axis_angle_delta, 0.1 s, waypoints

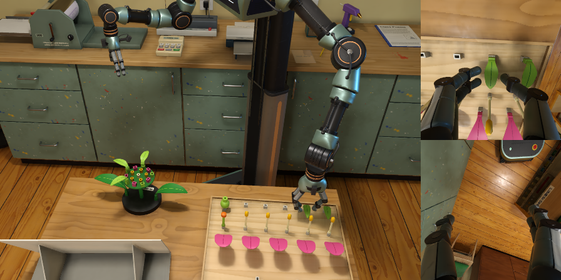R 481 -329 244, 0 0 -100, 0 100 0, 126, tips 0 -75 146, 12 74 147, -12 74 147. L 98 604 59, 0 -1 -100, -85 52 0, 33, tips 0 25 146, 12 -25 147, -12 -24 147. Base. Camera 822 1311 1111, -35 -70 -62, -90 44 0

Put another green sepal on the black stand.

right position: 0.0 -0.1 0.0; rotation: 0.61 -0.79 0.00 0.1
left position: 0.0 0.0 -0.3; rotation: 0.37 -0.04 0.93 0.5; gripper: 3.3; thumb: 0.0 0.0 0.0; index: 0.0 0.0 0.0; middle: 0.0 0.1 0.0
base: 0.0 0.1 0.0
